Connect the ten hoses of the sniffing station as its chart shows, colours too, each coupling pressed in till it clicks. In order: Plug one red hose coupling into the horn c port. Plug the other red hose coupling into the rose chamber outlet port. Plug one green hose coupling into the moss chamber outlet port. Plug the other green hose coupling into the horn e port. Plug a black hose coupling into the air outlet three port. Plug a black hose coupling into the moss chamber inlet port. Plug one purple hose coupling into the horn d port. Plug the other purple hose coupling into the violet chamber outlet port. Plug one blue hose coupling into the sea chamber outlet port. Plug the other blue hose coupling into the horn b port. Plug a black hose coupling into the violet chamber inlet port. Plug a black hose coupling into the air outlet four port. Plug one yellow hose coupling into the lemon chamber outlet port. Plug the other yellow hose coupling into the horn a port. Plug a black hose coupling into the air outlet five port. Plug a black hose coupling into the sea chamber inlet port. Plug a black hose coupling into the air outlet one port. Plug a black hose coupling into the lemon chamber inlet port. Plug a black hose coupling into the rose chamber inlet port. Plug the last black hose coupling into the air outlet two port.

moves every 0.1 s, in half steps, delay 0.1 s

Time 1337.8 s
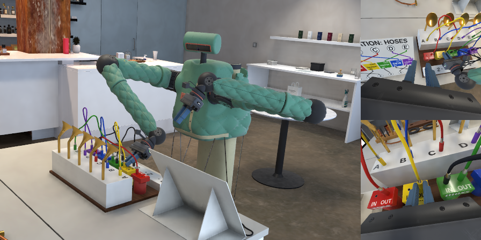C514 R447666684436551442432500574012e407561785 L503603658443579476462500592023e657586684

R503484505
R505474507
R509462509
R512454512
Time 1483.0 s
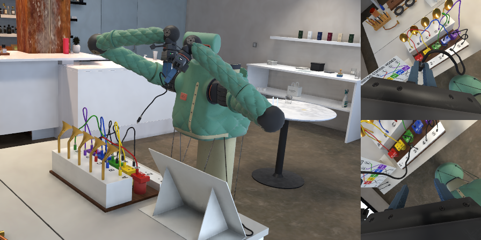C514 R487569747493598484470514594066e387536823 L489568698448580470501535594012e605592661

hold
hold
hold
hold
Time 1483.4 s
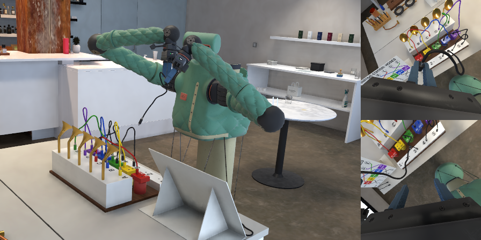C514 R487569747493598484470514594066e387536823 L489568698448580470501535594012e605592661

hold
hold
hold
hold
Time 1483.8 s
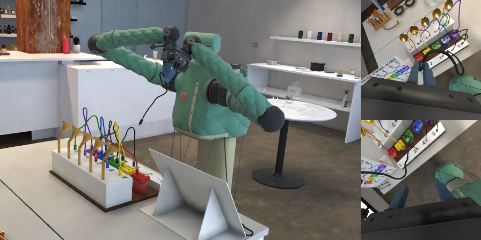C514 R487569747493598484470514594066e387536823 L489568698448580470501535594012e605592661

hold
hold
hold
hold
hold
